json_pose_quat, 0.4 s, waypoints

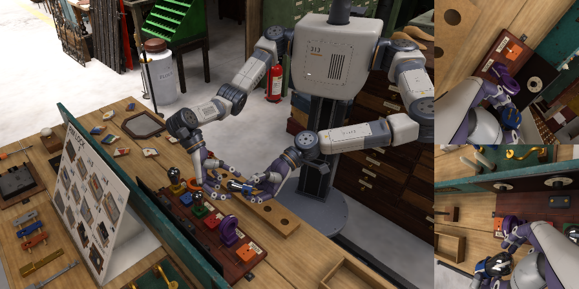R 731 -89 180, -23 91 -34, 67 -11 -74, 49, tips 15 15 125, 24 79 125, 6 79 125, -10 40 66, -21 39 60. L 720 -41 172, 80 -55 24, -27 3 96, 27, tips 15 -24 124, 24 -65 125, 6 -66 125, -10 -43 56, -22 -42 51. Base. Camera 1260 206 794, -67 -42 -61, -49 87 -6
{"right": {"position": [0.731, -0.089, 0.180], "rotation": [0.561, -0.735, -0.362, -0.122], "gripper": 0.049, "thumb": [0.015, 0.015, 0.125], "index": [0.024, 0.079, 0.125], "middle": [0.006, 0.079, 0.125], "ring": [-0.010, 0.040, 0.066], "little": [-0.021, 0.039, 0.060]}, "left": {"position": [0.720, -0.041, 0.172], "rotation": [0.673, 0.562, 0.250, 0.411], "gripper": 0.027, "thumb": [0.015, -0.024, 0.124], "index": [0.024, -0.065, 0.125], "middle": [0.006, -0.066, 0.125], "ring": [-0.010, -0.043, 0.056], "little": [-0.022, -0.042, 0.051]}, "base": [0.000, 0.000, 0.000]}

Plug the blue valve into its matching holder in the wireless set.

{"right": {"position": [0.731, -0.088, 0.180], "gripper": 0.036, "thumb": [0.015, 0.022, 0.125], "index": [0.024, 0.072, 0.125], "middle": [0.006, 0.071, 0.125]}, "left": {"position": [0.720, -0.040, 0.172], "gripper": 0.012, "thumb": [0.016, -0.038, 0.121], "index": [0.023, -0.058, 0.123], "middle": [0.005, -0.059, 0.123], "ring": [-0.010, -0.044, 0.056], "little": [-0.021, -0.041, 0.052]}}
